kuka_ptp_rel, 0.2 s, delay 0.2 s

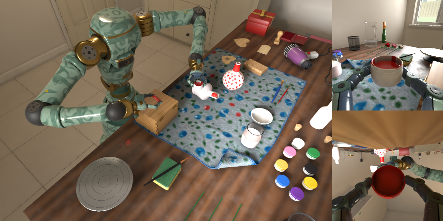R joints 49 75 -45 126 136 -35 -152, 370 -105 891, 23 93 -27, -97 24 1, 34, tips 0 -22 96, 0 23 96. L joints 105 59 -119 121 -77 -24 -112, 453 54 895, 58 -81 0, -81 -58 -1, 28, tips 0 19 96, 0 -20 96. Torso joints 228. Camera 751 -527 1463, -41 52 -75, 79 62 0

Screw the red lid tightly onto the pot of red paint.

R: PTP_REL {A1 -2.22, A2 -0.22, A3 -0.21, A4 -0.21, A5 -0.09, A6 1.20, A7 -2.07}
R: GRIP(19.9)
L: GRIP(13.5)
